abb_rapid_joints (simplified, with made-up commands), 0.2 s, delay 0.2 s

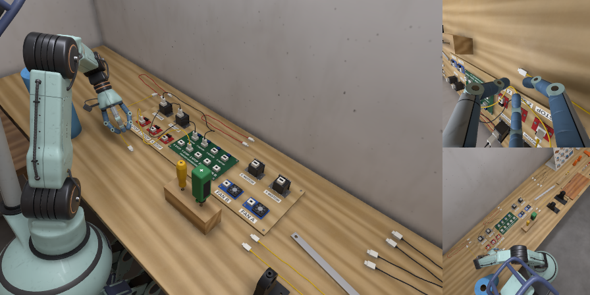R joints -47 15 104 -29 85 -9, 295 183 944, -5 -60 -80, 35 74 -57, 27, tips 0 -21 146, 19 11 147, -19 11 147. Torso joints 153. Base. Camera -105 -660 1679, 55 48 -69, 68 -73 4
MoveAbsJ [-47.0,15.4,104.5,-29.0,85.4,-8.9], v10, fine, tool0;
g_MoveTo 26.9;
Set_thumb [0.0,-21.3,146.3];
Set_index [18.6,10.6,146.7];
Set_middle [-18.7,11.0,146.8];
Set_torso [152.9];
Set_base [0.0,0.0,0.0];

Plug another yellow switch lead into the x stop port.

MoveAbsJ [-49.4,23.9,102.3,-33.8,90.9,-16.9], v200, fine, tool0;
g_MoveTo 27.2;
Set_thumb [0.0,-21.7,146.1];
Set_index [18.1,10.2,146.2];
Set_middle [-18.7,10.4,146.1];
